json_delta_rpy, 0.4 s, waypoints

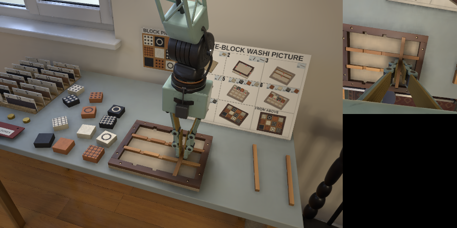R 755 -208 41, 0 0 -100, 0 -100 0, 11. Camera 193 -326 614, 77 22 -60, 30 -96 3

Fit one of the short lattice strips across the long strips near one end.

{"arm": {"rotation": {"roll": -0.1, "pitch": 0.0, "yaw": -0.3}, "grip": 0.15}}
